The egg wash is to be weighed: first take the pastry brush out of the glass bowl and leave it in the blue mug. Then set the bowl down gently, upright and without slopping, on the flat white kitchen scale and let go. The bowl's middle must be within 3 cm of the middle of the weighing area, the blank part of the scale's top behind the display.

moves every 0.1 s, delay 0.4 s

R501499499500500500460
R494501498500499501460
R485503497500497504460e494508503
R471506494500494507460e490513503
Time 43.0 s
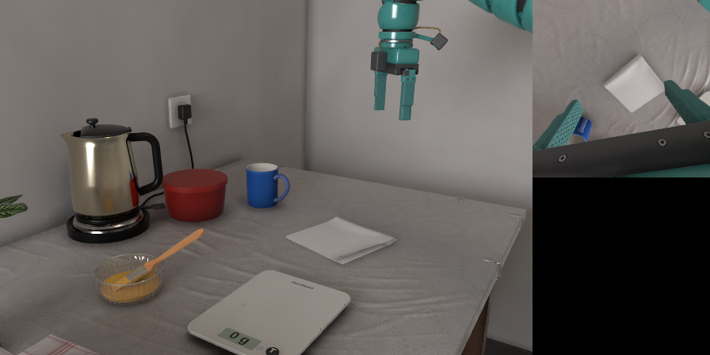C517 R565550499500600500519500402110e599492457

R458508492501492510471
R449510489501491511500
R447511487500491511500
R446511485500492511500
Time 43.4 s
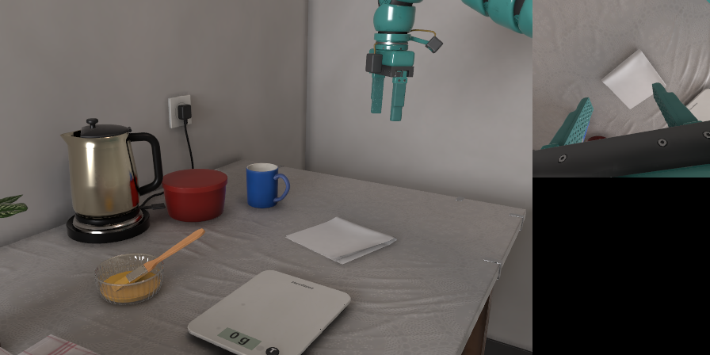C517 R558552498495600499523501403066e596495457

R448511483501492511500
R449510480501492511500
R450511478501492511500
R451511477501492510500
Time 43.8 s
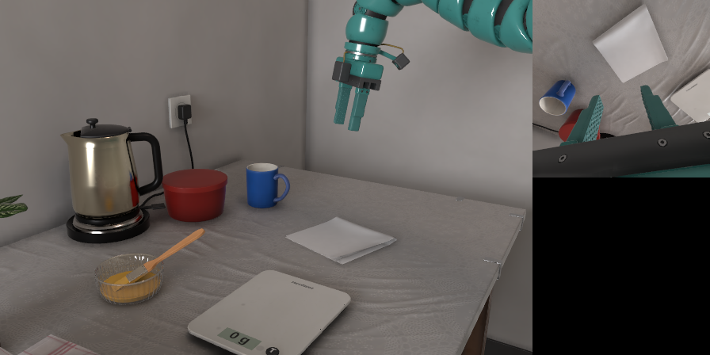C517 R535557494480598498535505407051e586501455

R452512475500492510500
R453512472500492510500
R455511472501492510500
R455511470501493510500
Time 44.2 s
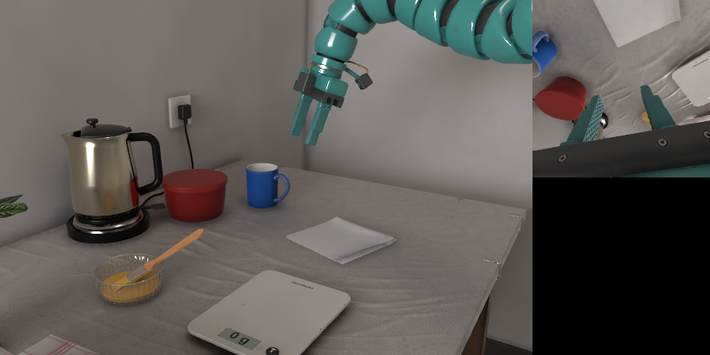C517 R513562486466594496545512412051e576506451

R456512468501493511500
R459514467501494508500
R461515467
R461515466
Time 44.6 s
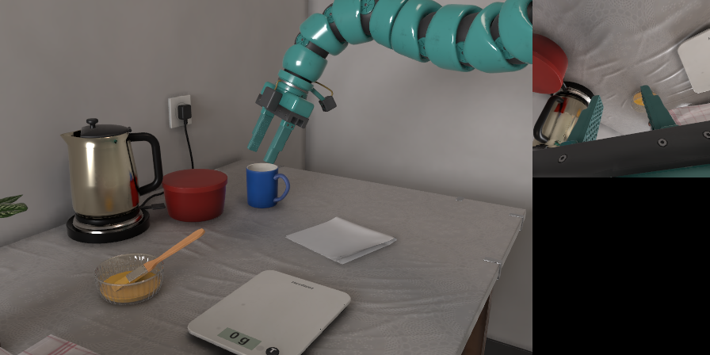C517 R493567474454588491553519417051e566511445

R465517466
R471517468
R478515473
R483510481
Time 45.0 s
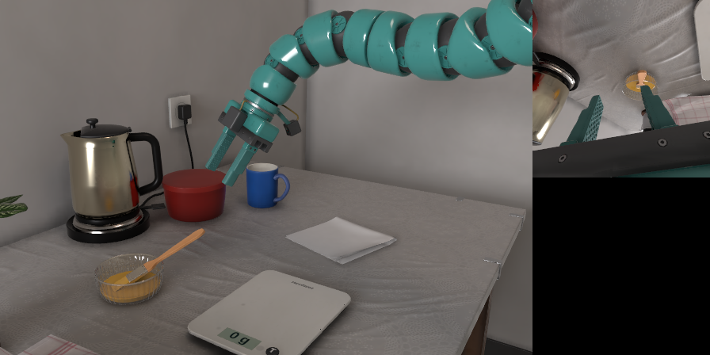C517 R475574460449585489556523421051e553514436

R490508486
R496504492
R500501497
hold
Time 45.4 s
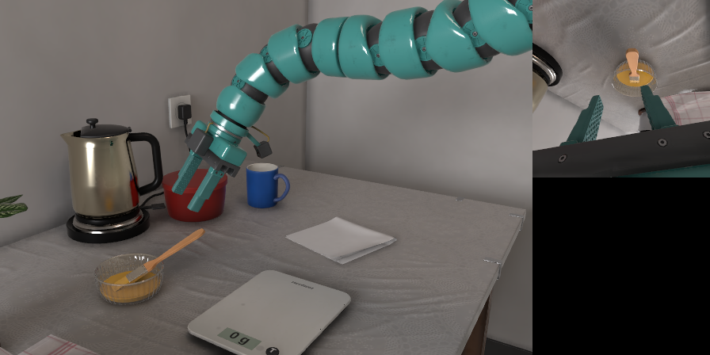C517 R463580449449585489556523420051e543513428

hold
hold
hold
hold
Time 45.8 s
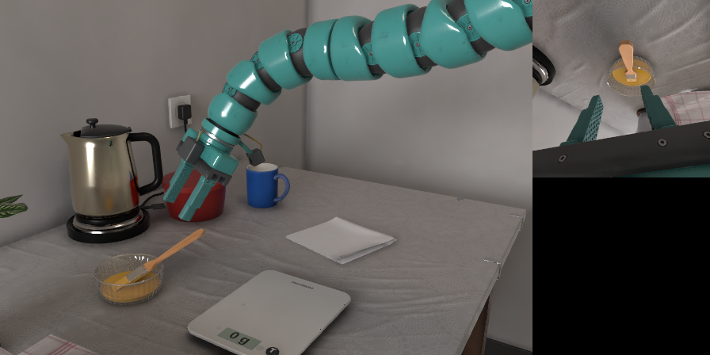C517 R462582448449585489556524420051e542513426

R502497499
hold
R502498500500500501500
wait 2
R501499499
R501503499e496500500
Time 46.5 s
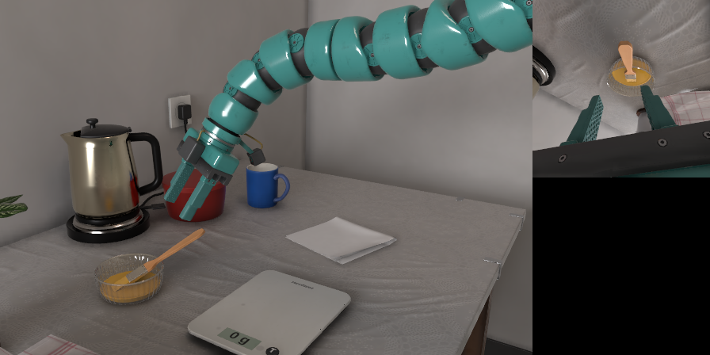C517 R462582447449585489556524420051e542513426

R501511499e496508501
R501519499e496515501
R502525499e496519501
R502524499e497520501
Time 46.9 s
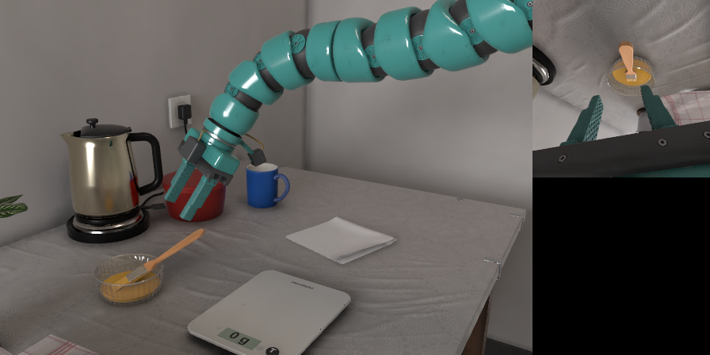C517 R462582448448585489556524420051e542514426

R502520499e498519501
R501517499e498518501
R501517499e498518501
R501515499e498518501
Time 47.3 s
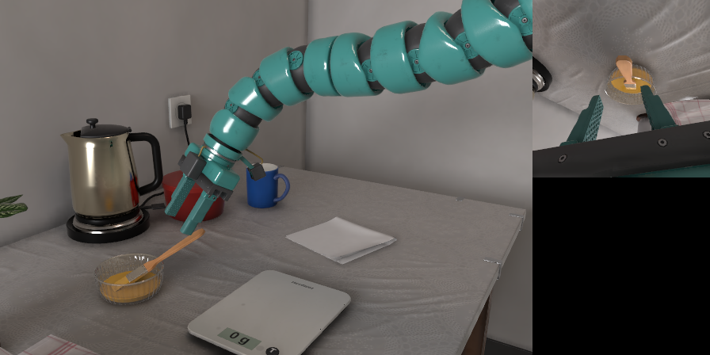C517 R462592448448585489556524420051e542522426

R502510499e500516501
Re498507501
R501499499
hold
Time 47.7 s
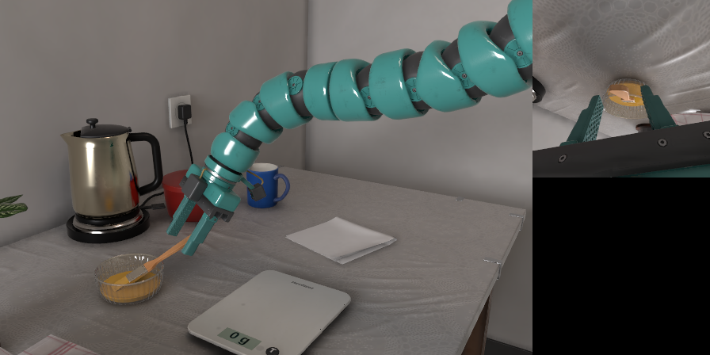C517 R462600448448585489556524420051e542531426

hold
hold
R501499499500500500460
R501499499500500500460
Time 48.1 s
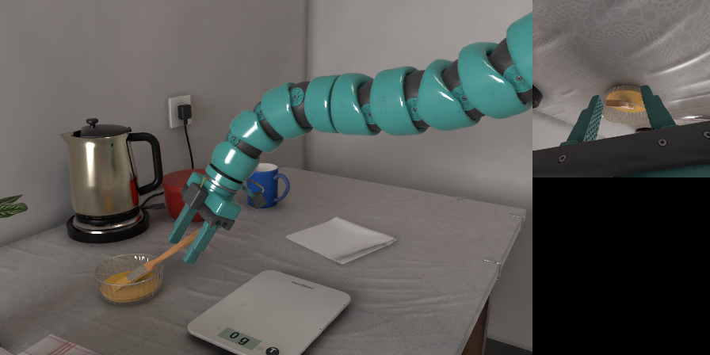C517 R462602448448585489556524420051e542533426

R501499499500500500460
hold
R501498500500500500460
R501498500500500500476
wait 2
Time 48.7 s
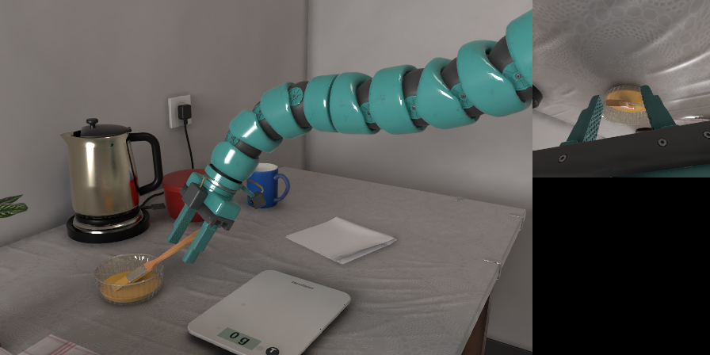C517 R462602448448585489556524420035e542533426

R502494499
R502484500501500500500
R501472503504498499500
R501461509510494497500
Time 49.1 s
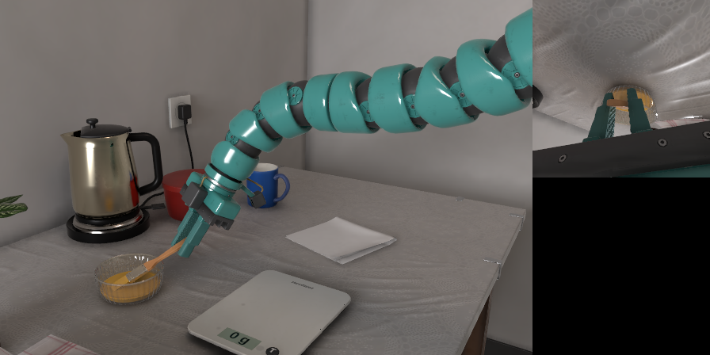C517 R462602448448585489556524420017e542532426

R502456513514492495500
R503456519516491494500
R505461523516491494500
R509465526516491494500
